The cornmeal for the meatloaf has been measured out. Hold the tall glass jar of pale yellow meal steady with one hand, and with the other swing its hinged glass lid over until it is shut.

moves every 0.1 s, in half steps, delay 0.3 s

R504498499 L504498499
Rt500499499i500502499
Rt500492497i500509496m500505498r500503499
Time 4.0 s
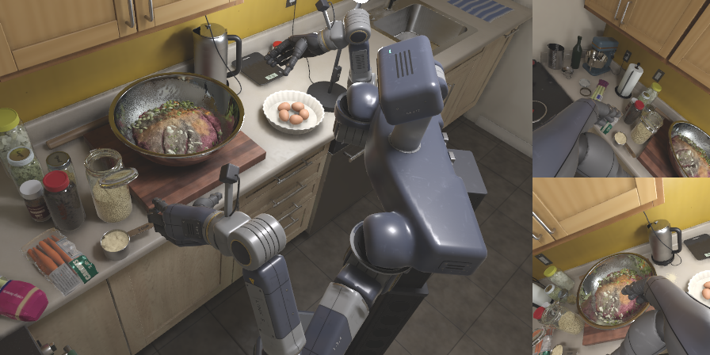C547 R524678520433559455462524589096t515488623i521606624m504606625r487607622l472604602e596709545 L477671387493554584598488515096t515512623i521394624m504394625r487393622l472396602e529706311

R502500498t498485492i500516491m500513492r500510495l499505497 L502500498
Rt499480487i500522484m500519487r500514491l499511492
Rt500483487i500518487m500518486r500520485l498518484
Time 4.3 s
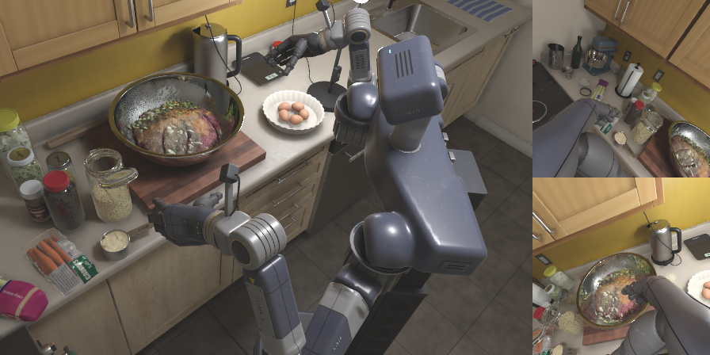C547 R524678520433559455462524589096t515488623i521606624m504606625r487607622l472604602e596709545 L477671387494555584598488515096t515512623i521394624m504394625r487393622l472396602e529706311

Rt499490490i500512489m500513489l499514487
Rt501495494i500505494r500510491
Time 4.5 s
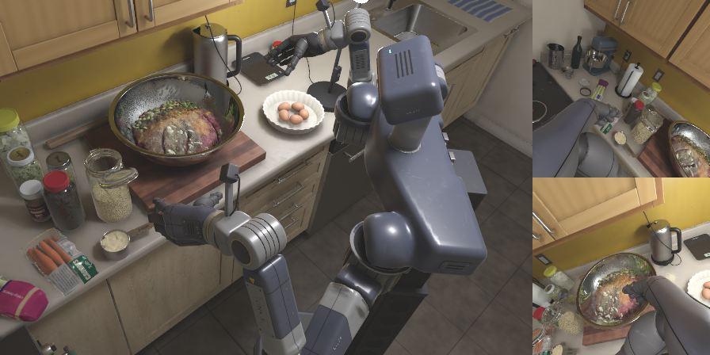C547 R524678520433559455462524589096t515481620i521611622m504611623r487610620l472605602e596709545 L477671387494555584598488515096t515512623i521394624m504394625r487393622l472396602e529706311

Rm500503498l499504495
Rt501499499l499503496 Lt500499500i500501500m500501500r500501500
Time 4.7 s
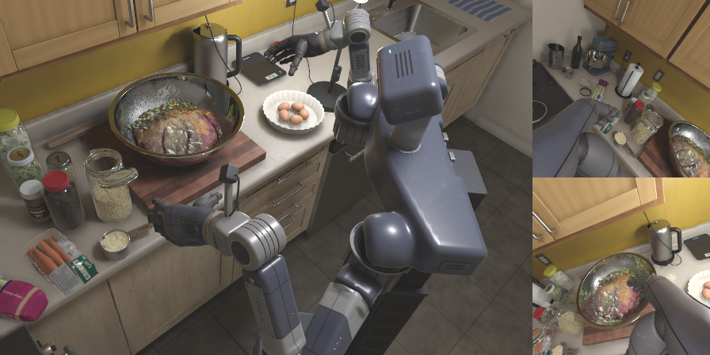C547 R524678520433559455462524589096t514468612i521625613m504624614r487621613l471614595e596709545 L477671387494555584598488515096t515512623i521394624m504394625r487393622l472396602e529706311

R498502498499496504500 L502500502t500491501i500509501m500509500r500509500l500507504
R490506497497490508500 L501502506498500502500t500489501i500513501m500512500r500512500l500509505
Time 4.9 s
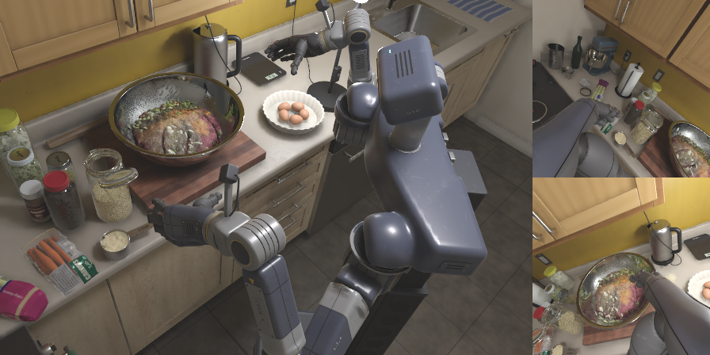C547 R524678520433559455462524589096t514465607i521630608m504630608r487629606l470622587e596709545 L477671387494554584598488515096t515512623i521394624m504394625r487393622l472396602e529706311

R481512497496484513500 L500506512495502505500t500485501i500514501m500512500r500512500l501509504
R471516496494480517500 L498508516493504507500t500487500i500512500m500512500r500512500l501510504
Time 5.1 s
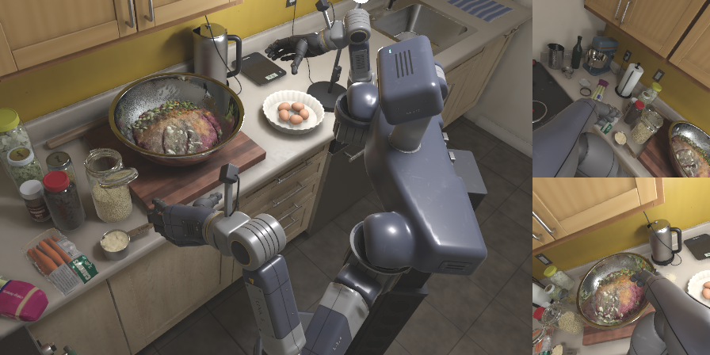C547 R524678520433559455461524589096t515464606i521630607m504631608r487630604l470623586e596711545 L477671387493554584598488515096t515511623i521395625m504394625r487394622l472396602e529706311

R465520495495478521500 L497510519493502507500t500487500i500512500m500512500r500512500l500508503
R458522492493476525500 L495512521493502507500t500487500i500511500m500512500r500512500l500510502
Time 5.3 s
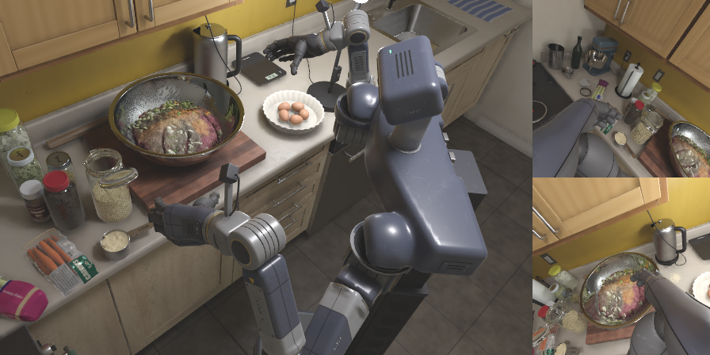C547 R522679519433556452458524587096t515464606i521630607m504631608r487631604l470623586e595713545 L477671388493555583598489515087t515505624i521403625m504401625r487401622l472401605e528706311

R456522488492476527500 L495514521491504509500t500494500i500505500m500511500r500511500
R453524484492478527500 L495516523489504510500t500496500i500505500m500505500r500505500
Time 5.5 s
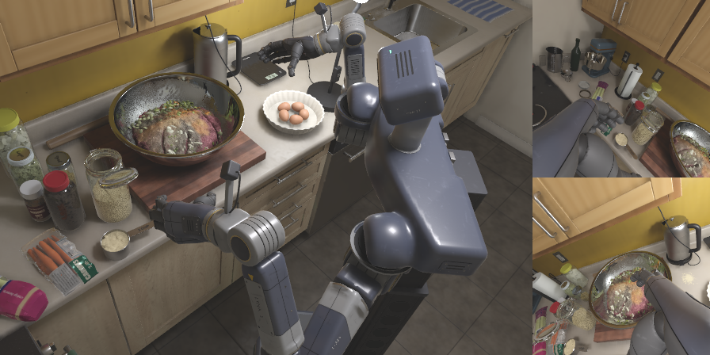C547 R518681519434550444447522582096t515464606i521630607m504631608r487631604l470623586e589724541 L476672390493557582599492514068t515495624i521412626m504410625r488410622l473408608e527706312

R451526481492482529500 L493516525489504512500t500497500m500504500r500504500l500503500
R447526479492484531500 L492516527487504512500t500495500i500504500m500501500l500504500
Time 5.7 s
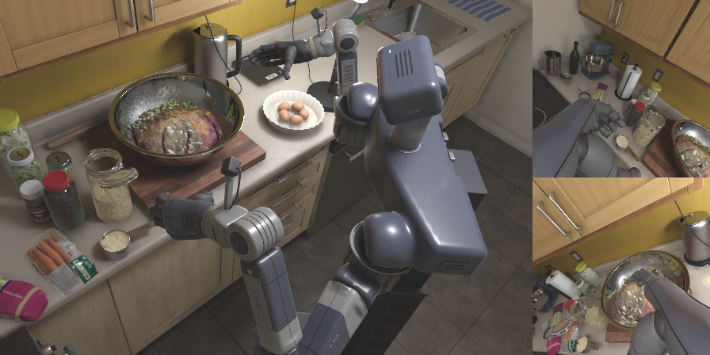C547 R514682518435544438440520577096t515464606i521630607m504631608r487631604l470623586e587729538 L476674392492559580599495514057t515489624i521418626m504416625r488415622l472412609e527706312

R440528476490486534500 L492518531486504514500t501483498i500510499m500505499r500501500
R436532473489490534500e479566404 L493520535486504516500t500496500i500503500m500502500
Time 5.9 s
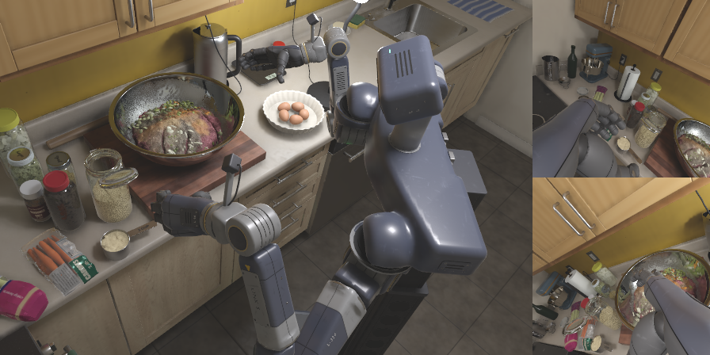C547 R509685516436535431431515571096t515464606i521630607m504631608r487631604l470623586e583739532 L475676394491562578599499512050t515486624i521420626m504421625r488421622l473416609e526706313

R431538467489496534500 L491524540484506516500t500503500i500498500m500499500
R424542460486500532500 L490526544480506519500m500498500e482490515
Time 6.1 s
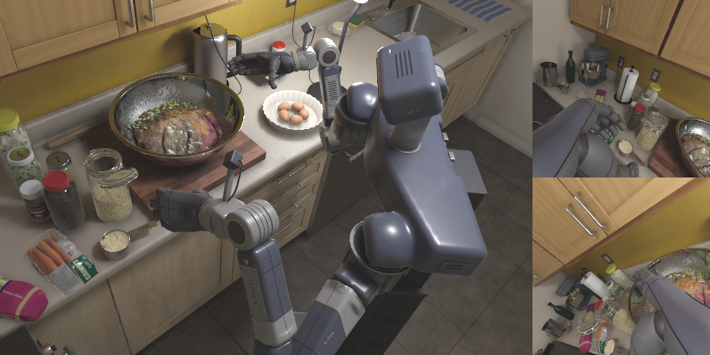C547 R501688513438522425424507565096t515464606i521630607m504631608r487631604l470623586e577751519 L473678398489566574599505510045t515483624i521423626m504422625r488422622l473419610e523706315

R421548452484504530500 L488528546479506521500e480488517
R422552446485508526500 L486530548477508523500e478490519
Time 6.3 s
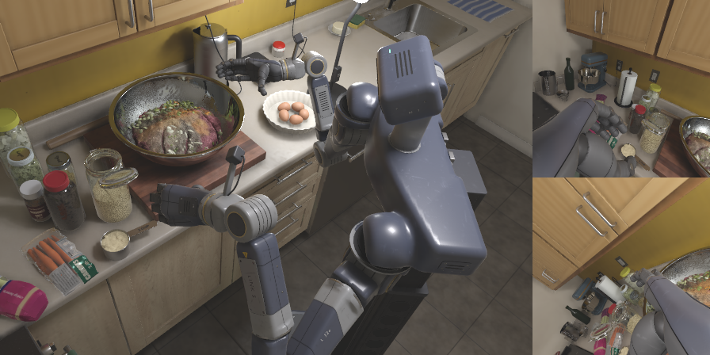C547 R493692510439511422421500562096t515464606i521630607m504631608r487631604l470623586e575758507 L472681402486569571599512508034t516476624i521428625m504425625r488422622l473420609e521706317

R427554441487512520500 L489530550477508523500
R431556439486514514500 L491530552477508523500
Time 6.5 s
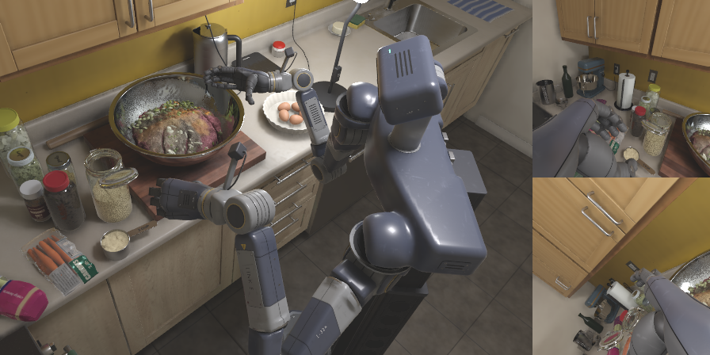C547 R486695506438502421422495562096t515464606i521630607m504631608r487631604l470623586e574760501 L470683406484573567598517505042t515481624i521424625m504423625r488422622l473420609e520705318

R437560436485516510500 L489530552475510524500
R441562435487518506500 L489530552475510524500
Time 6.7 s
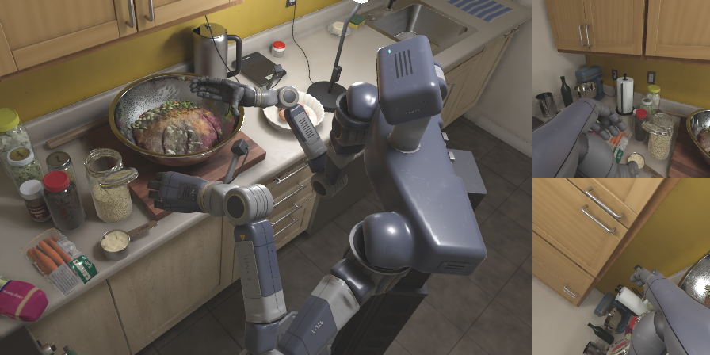C547 R477700501437491423424490564096t515464606i521630607m504631608r487631604l470623586e575764490 L468687411479577560597526500045t515483624i521423625m504423625r488422622l473420609e518704320

R449564434490518501500 L489530552475508526500e476490528
R455566434492516497500 L489532554475508526500e474488534
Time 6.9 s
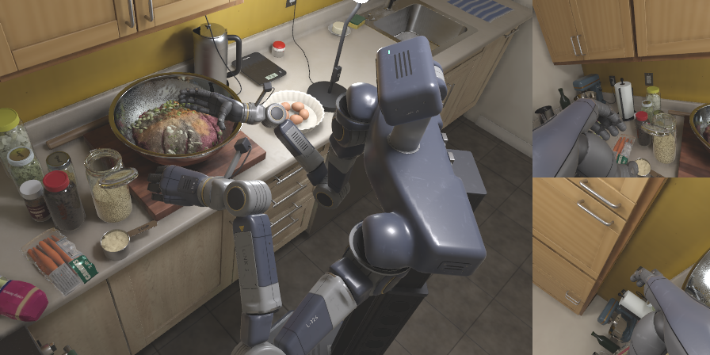C547 R469706494434483427428489568096t515464606i521630607m504631608r487631604l470623586e577765481 L467691417474580554594534494045t515483624i521423625m504423625r488422622l473420609e515703322

R461568435493516495500 L489534554475510526500e476490534
R466568440495516495500 L489534554475510526500
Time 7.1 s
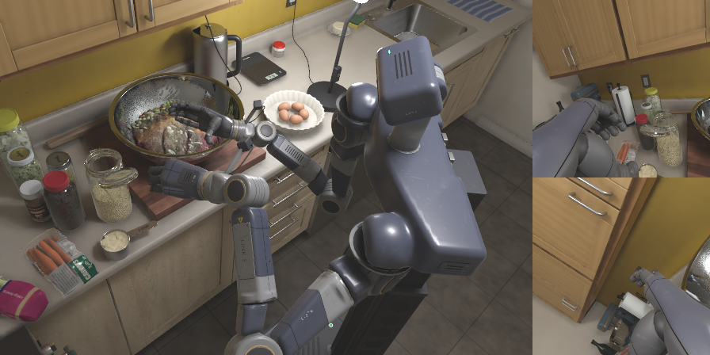C547 R462713487430478432433491573096t515464606i521630607m504631608r487631604l470623586e579765476 L465694422469582547590542487045t515483624i521423625m504423625r488422622l473420609e512702326

R471570448497516494500 L487534552475508526500
R473572453499516492500 L487536552473508524500
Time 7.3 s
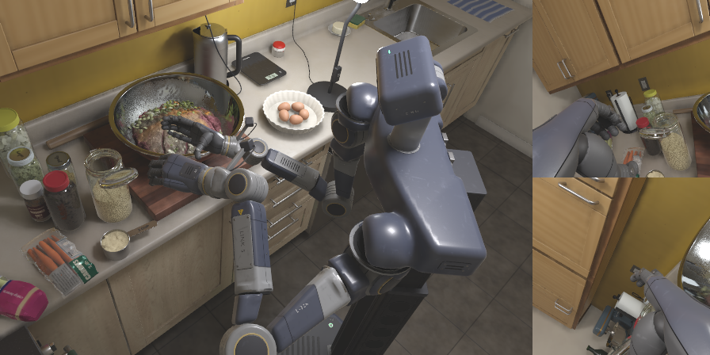C547 R456721479425477438437494577096t515464606i521630607m504631608r487631604l470623586e581765475 L463698428462583540585549479045t515483624i521423625m504423625r488422622l473420609e509700330

R473574463501518490500 L487538552473506524500
R474574473502518488500 L485536555475506526500e479492549
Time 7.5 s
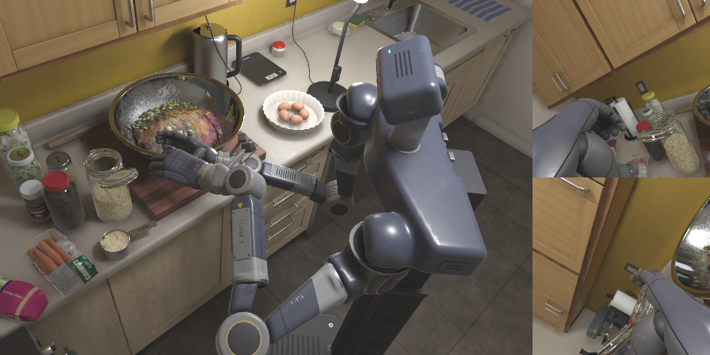C547 R452728472421477443442497581096t515464606i521630607m504631608r487631604l470623586e581765476 L461702433455583534579554471045t515483624i521423625m504423625r488422622l473420609e507700334

R474570485506518487500 L485538555475506526500
R469566496506518487500 L485540553473504526500
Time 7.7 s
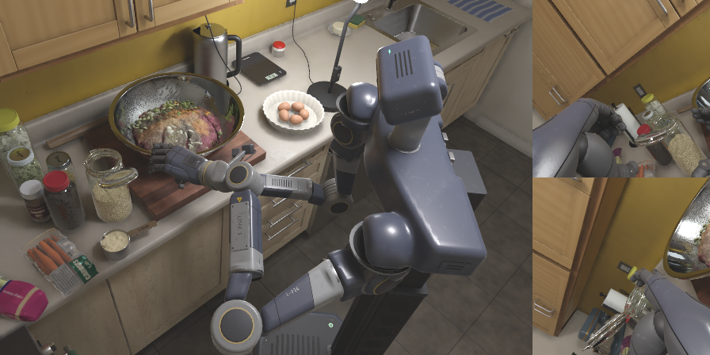C547 R448736467418479447447499584096t515464606i521630607m504631608r487631604l470623586e580765478 L459706439449582527573558463045t515483624i521423625m504423625r488422622l473420609e504699339

R465562509506518487500 L485542553473502526500
R459556522508520487500 L483542551475500526500e486504562
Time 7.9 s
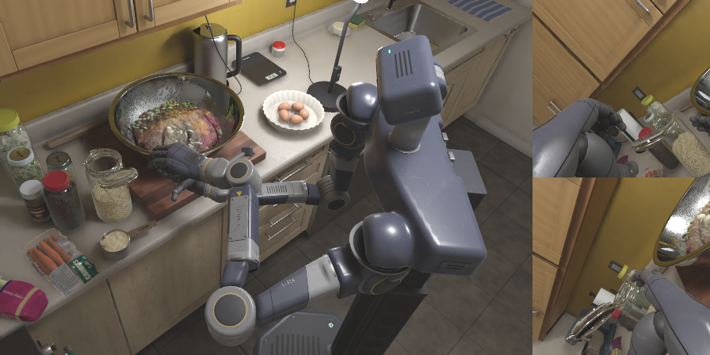C547 R445745464413484453452500588096t515464606i521630607m504631608r487631604l470623586e576764481 L457710445441579520566560456045t515483624i521423625m504423625r488422622l473420609e502698345

R454550531508522485500 L482540549475500526500e489500568
R451542537506522483500 L482538547475498526500
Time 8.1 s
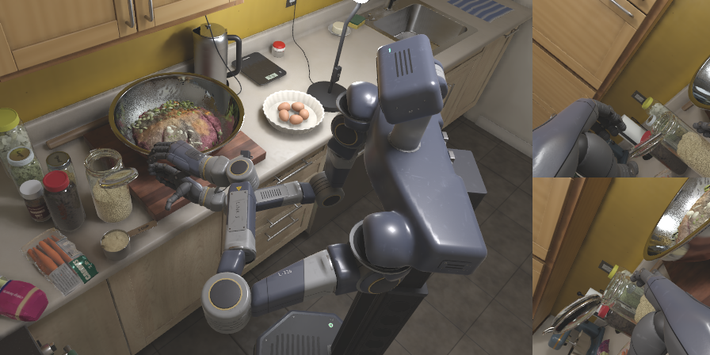C547 R441753464409489459459500591096t515464606i521630607m504631608r487631604l470623586e571764484 L455714450434574513559562448045t515483624i521423625m504423625r488422622l473420609e500698351

R457532536502518486500 L487532538481496523500
R468522529500512488500 L492524527486496516500
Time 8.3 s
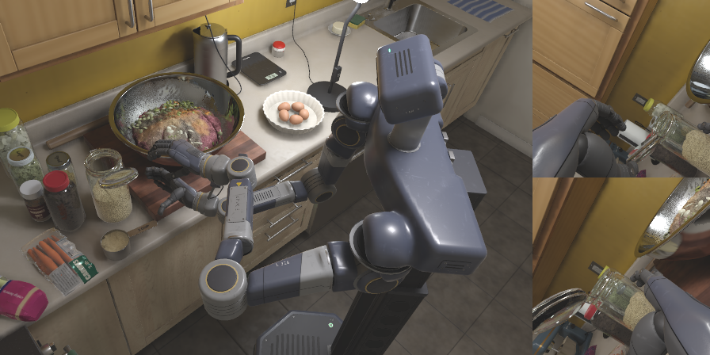C547 R436759466406494466466499594096t515464606i521630607m504631608r487631604l470623586e564763487 L452719456427568506553562442045t515483624i521423625m504423625r488422622l473420609e498699358

R482512515501508492500 L498512514491498509500
R497502505 L503504504
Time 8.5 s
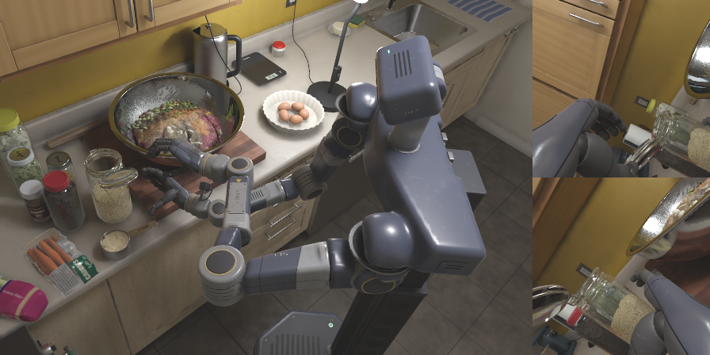C547 R429766472403502475475499597096t515464606i521630607m504631608r487631604l470623586e554760488 L449724462420559498547560435045t515483624i521423625m504423625r488422622l473420609e497700369

hold
hold
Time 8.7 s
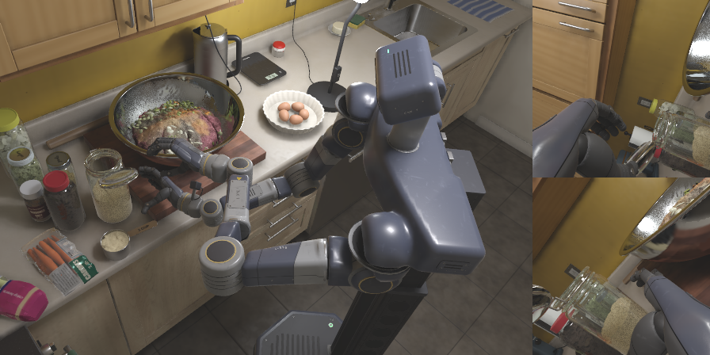C547 R426768474402505479479500598096t515464606i521630607m504631608r487631604l470623586e552760488 L448726465417556494545560434045t515483624i521423625m504423625r488422622l473420609e497700371

R502498498
hold
